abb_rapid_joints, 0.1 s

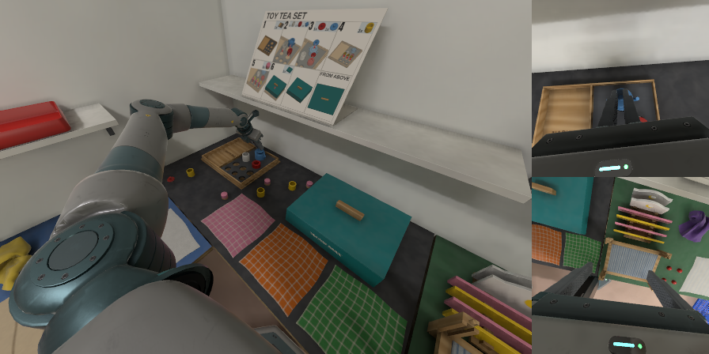R joints 140 62 -110 125 -57 98 -118, 410 -323 1147, 0 0 -100, 0 -100 0, 128. L joints 92 62 -112 70 -88 39 10, 765 599 849, 54 0 -84, 0 -100 0, 13. Torso joints 658. Base. Head 38 42. Camera 121 52 1390, 58 46 -67, 62 -79 0
T_ROB_R: MoveAbsJ [140.5,61.7,-109.7,125.2,-56.8,97.7,-118.3], vmax, fine, tool0;
T_ROB_R: g_MoveTo 128.0;
T_ROB_L: MoveAbsJ [92.4,61.9,-112.1,70.0,-87.5,38.8,9.8], vmax, fine, tool0;
T_ROB_L: g_MoveTo 12.7;
Set_torso [658.0];
Set_base [0.0,0.0,0.0];
Set_head [38.0,42.0];

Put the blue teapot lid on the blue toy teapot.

T_ROB_L: MoveAbsJ [91.8,61.9,-112.2,70.0,-87.8,38.2,10.1], vmax, fine, tool0;
T_ROB_L: g_MoveTo 9.3;
Set_base [0.2,-0.2,0.0];
Set_head [37.9,42.0];
